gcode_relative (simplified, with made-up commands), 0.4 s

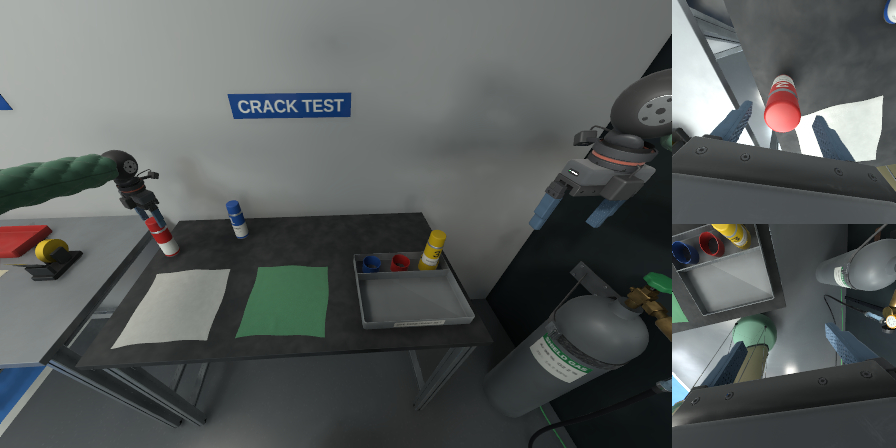R 481 -477 402, 0 0 -100, 0 -100 0, 110. L 840 602 168, 0 0 -100, -48 -88 0, 85. Base. Camera 146 -5 695, 77 -5 -64, -6 -100 0

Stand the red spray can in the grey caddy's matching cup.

T1 G91 G1 X0.0 Y0.3 Z0.1
T2 G91 G1 X0.3 Y0.8 Z-46.8
